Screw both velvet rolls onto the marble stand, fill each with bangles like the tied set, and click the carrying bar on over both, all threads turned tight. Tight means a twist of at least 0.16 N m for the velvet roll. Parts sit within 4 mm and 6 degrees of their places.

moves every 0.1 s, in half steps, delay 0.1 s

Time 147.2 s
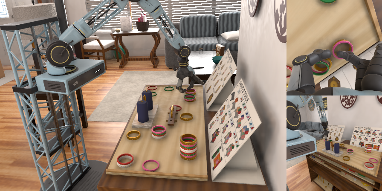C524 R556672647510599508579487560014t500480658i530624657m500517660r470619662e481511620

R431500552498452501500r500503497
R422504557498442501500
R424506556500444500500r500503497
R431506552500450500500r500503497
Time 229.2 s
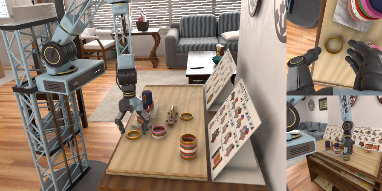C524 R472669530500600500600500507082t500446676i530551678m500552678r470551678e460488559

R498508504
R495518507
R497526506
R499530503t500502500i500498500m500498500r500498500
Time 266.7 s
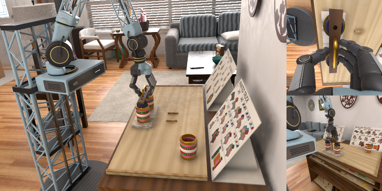C524 R488644579504600499598495480026t500474675i530523678m500523678r470523677e439470600

hold
hold
R500502500
R500506500
R500510500
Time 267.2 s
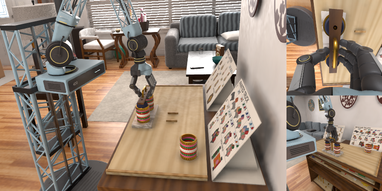C524 R488644579505600499598495480026t500474675i530523678m500523678r470523677e439470599

R500510500
R500512500
R500514500
R500516500
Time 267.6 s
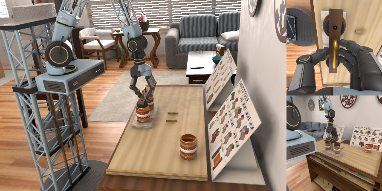C524 R488645579505600499598495480026t500474675i530523677m500523677r470523677e440470599

R500516500
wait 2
R500506500
R500498500e501500513
R500496500e498500513
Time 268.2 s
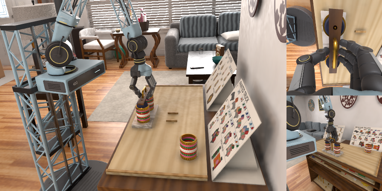C524 R488645579505600499598495480026t500474675i530523678m500523677r470523677e440470600

R500494500e497498506
Re497498502
hold
hold
R500498500t500514495i500492498m500492498r500492498
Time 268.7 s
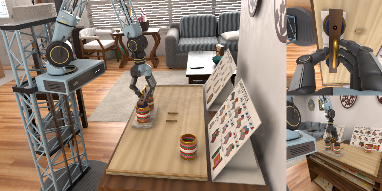C524 R488645579505600499598495480028t500472675i530523678m500524678r470524678e440470601

R500500500t500501500i500499500m500499500r500499500
Rt500499500i500501500m500501500r500501500
hold
Rt500500499i500501500m500501500r500501500
Rt500500499i500501500m500501500r500501500
Rt500496500i500505500m500505500r500506500
R500498500t500491500i500510500m500510500r500509500
R500488500t500490501
R500474500t500494501
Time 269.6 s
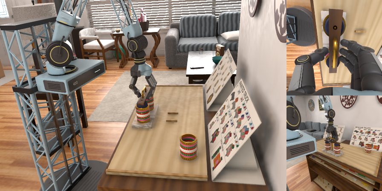C524 R488644579505600499598495480041t500466675i530531678m500531678r470531678e439470601

R498454501t500498501m500502500
R500438500r500501500
R500430500t500501500
R498428501
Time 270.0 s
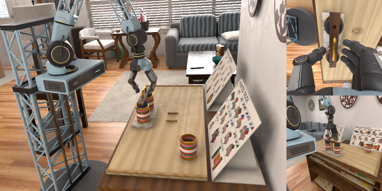C524 R488634579505600499598495480049t500463676i530535678m500534678r470534678e427464602

R498426501
R500428500
R502440499
R502454499
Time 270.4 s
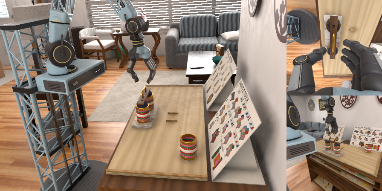C524 R488618579505600499598495480048t500463676i530535678m500534678r470534678e411459598

R500470500
R500482500
R500492500
hold
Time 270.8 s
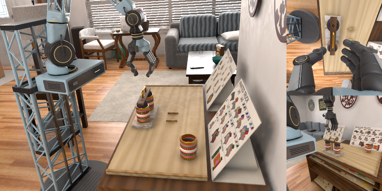C524 R488612579505600499598495480048t500463676i530535678m500534678r470534678e407458596

R500500500
hold
hold
hold
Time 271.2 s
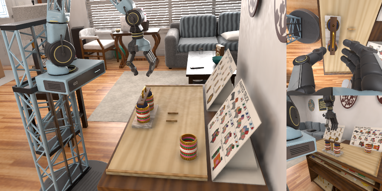C524 R488612579505600499598495480048t500463676i530535678m500534678r470534678e407458596

hold
hold
hold
hold
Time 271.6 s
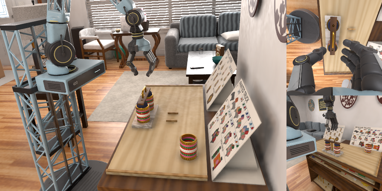C524 R488612579505600499598495480048t500463676i530535678m500534678r470534678e407458597

done
